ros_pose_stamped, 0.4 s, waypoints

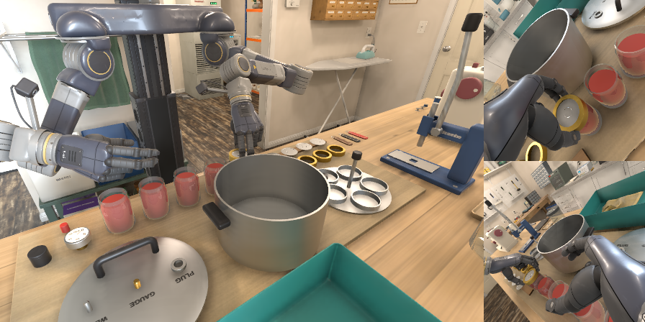R 448 -192 198, -25 90 -34, 96 27 0, 79, tips 15 0 124, 23 94 125, 6 94 125, -10 40 66, -21 39 60. L 436 74 103, 1 1 -100, -95 30 0, 57, tips 16 -12 124, 24 -84 125, 6 -83 125, -10 -40 59, -21 -40 53. Base. Camera 966 -279 450, -72 48 -50, 55 83 0
right_pose: {position: {x: 0.4481, y: -0.1921, z: 0.1978}, orientation: {x: -0.496, y: -0.653, z: -0.347, w: 0.456}}
right_gripper: {position: 0.0793}
right_thumb: {thumb_x: 0.0151, thumb_y: -0.0004, thumb_z: 0.1245}
right_index: {index_x: 0.0234, index_y: 0.0938, index_z: 0.1255}
right_middle: {middle_x: 0.0061, middle_y: 0.0941, middle_z: 0.1253}
right_ring: {ring_x: -0.0098, ring_y: 0.0400, ring_z: 0.0662}
right_little: {little_x: -0.0213, little_y: 0.0392, little_z: 0.0596}
left_pose: {position: {x: 0.4361, y: 0.0742, z: 0.1031}, orientation: {x: -0.590, y: 0.808, z: 0.002, w: 0.004}}
left_gripper: {position: 0.0565}
left_thumb: {thumb_x: 0.0161, thumb_y: -0.0120, thumb_z: 0.1244}
left_index: {index_x: 0.0241, index_y: -0.0843, index_z: 0.1252}
left_middle: {middle_x: 0.0064, middle_y: -0.0827, middle_z: 0.1248}
left_ring: {ring_x: -0.0096, ring_y: -0.0402, ring_z: 0.0591}
left_little: {little_x: -0.0212, little_y: -0.0397, little_z: 0.0533}
base: {forward: 0.0000, left: 0.0000, turn_left: 0.000}

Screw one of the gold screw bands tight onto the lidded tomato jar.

right_pose: {position: {x: 0.4437, y: -0.1034, z: 0.1911}, orientation: {x: -0.496, y: -0.652, z: -0.348, w: 0.456}}
right_gripper: {position: 0.0795}
right_thumb: {thumb_x: 0.0151, thumb_y: -0.0005, thumb_z: 0.1245}
right_index: {index_x: 0.0234, index_y: 0.0940, index_z: 0.1255}
right_middle: {middle_x: 0.0060, middle_y: 0.0943, middle_z: 0.1253}
right_ring: {ring_x: -0.0101, ring_y: 0.0401, ring_z: 0.0667}
right_little: {little_x: -0.0206, little_y: 0.0393, little_z: 0.0595}
left_pose: {position: {x: 0.4346, y: 0.0753, z: 0.1069}, orientation: {x: -0.299, y: 0.954, z: 0.004, w: -0.002}}
left_gripper: {position: 0.0420}
left_thumb: {thumb_x: 0.0166, thumb_y: -0.0407, thumb_z: 0.1184}
left_index: {index_x: 0.0228, index_y: -0.0664, index_z: 0.1234}
left_middle: {middle_x: 0.0062, middle_y: -0.0671, middle_z: 0.1220}
left_ring: {ring_x: -0.0101, ring_y: -0.0415, ring_z: 0.0569}
left_little: {little_x: -0.0213, little_y: -0.0411, little_z: 0.0515}
base: {forward: -0.0003, left: 0.0000, turn_left: 0.000}
